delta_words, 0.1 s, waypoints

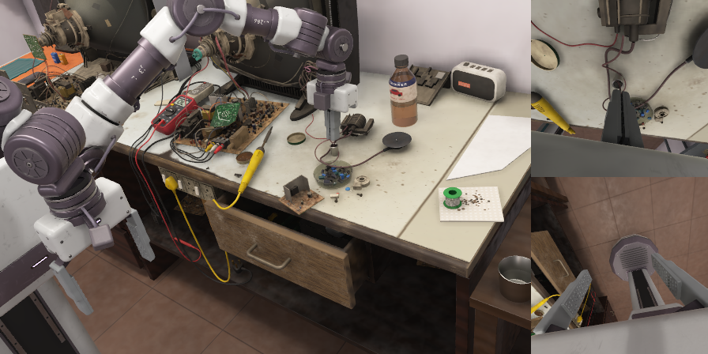R -321 493 519, 0 100 0, -63 0 -77, 104. L 26 648 1020, -11 99 -12, 72 0 -69, 1. Camera 690, -12 57 81, 98 20 0

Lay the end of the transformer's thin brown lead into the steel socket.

R right 0 tipaway 0 L right 2 down 4 near 3 tipaway 3 tipright 4 close 1
